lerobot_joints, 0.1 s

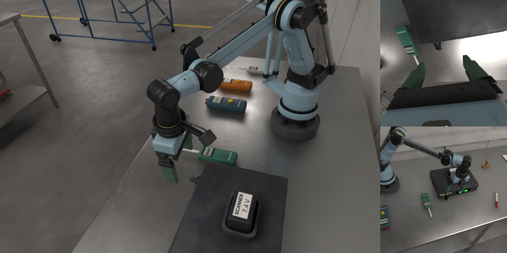R joints -13 35 103 -4 97 58, 454 87 1006, -10 -9 -99, 70 70 -13, 91. Camera 587 515 1491, -28 -71 -65, -91 42 -7
{"j1.pos": -12.8, "j2.pos": 34.8, "j3.pos": 103.2, "j4.pos": -4.1, "j5.pos": 96.6, "j6.pos": 57.8, "grip.pos": 96}

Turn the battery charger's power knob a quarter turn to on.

{"j1.pos": -12.0, "j2.pos": 32.6, "j3.pos": 102.0, "j4.pos": -2.7, "j5.pos": 94.2, "j6.pos": 57.2, "grip.pos": 100}
